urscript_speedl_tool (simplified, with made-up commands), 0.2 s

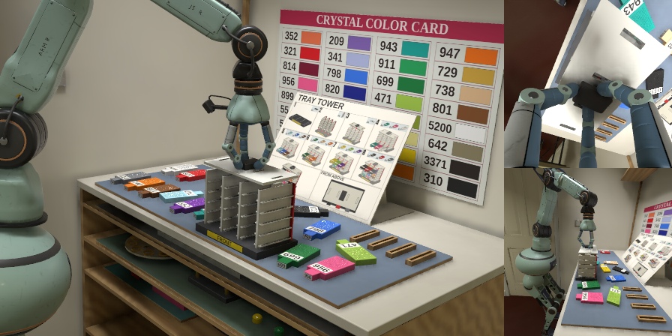R 6 340 1304, 3 100 1, 75 -3 66, 29, tips 0 -22 145, 19 12 146, -20 12 146. Base. Camera 527, 1 26 97, 100 -5 0

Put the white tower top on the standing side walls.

speedl(in_tool([0.002, -0.018, 0.009, 0.00, 0.00, 0.00]), a=5)
rq_move(229)
set_thumb([0.000, 0.000, 0.000])
set_index([0.000, 0.000, 0.000])
set_middle([0.000, 0.000, 0.000])
set_base([0.000, 0.000, 0.00])
